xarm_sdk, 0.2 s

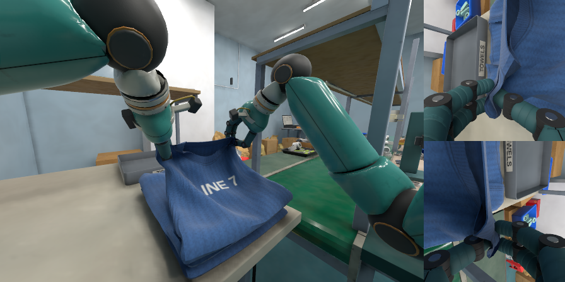R 548 -319 171, 74 4 -67, 67 8 74, 0, tips 0 -7 143, 12 8 144, -12 8 145. L 522 -101 173, 74 -24 -62, -65 -8 -75, 0, tips 0 6 144, 12 -8 146, -12 -8 146. Base. Head -28 9. Camera 183 -44 237, 87 -47 -15, -48 -88 0
right.set_servo_cartesian([547.7, -318.8, 170.7, 132.1, 2.1, 94.9])
right.set_gripper_position(0)
right.move_thumb(0.0, -7.0, 143.0)
right.move_index(11.5, 7.8, 144.5)
right.move_middle(-11.5, 8.5, 145.3)
left.set_servo_cartesian([522.2, -101.3, 173.1, -129.6, -12.7, -97.8])
left.set_gripper_position(0)
left.move_thumb(0.0, 6.0, 143.9)
left.move_index(11.5, -8.1, 146.0)
left.move_middle(-11.5, -8.3, 145.8)
base.move(0.0, 0.0, 0.0)
head.move(-28.5, 8.6)

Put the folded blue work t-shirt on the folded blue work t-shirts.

right.set_servo_cartesian([551.5, -318.7, 168.0, 133.6, 2.1, 94.9])
right.move_thumb(0.0, 2.1, 138.6)
right.move_index(11.5, 1.1, 141.6)
right.move_middle(-11.5, 0.4, 142.4)
left.set_servo_cartesian([526.1, -101.2, 170.3, -131.0, -13.0, -97.4])
left.move_thumb(0.0, -4.9, 138.6)
left.move_index(11.5, 1.3, 141.8)
left.move_middle(-11.5, 1.1, 141.4)
base.move(-0.1, 0.0, 0.0)
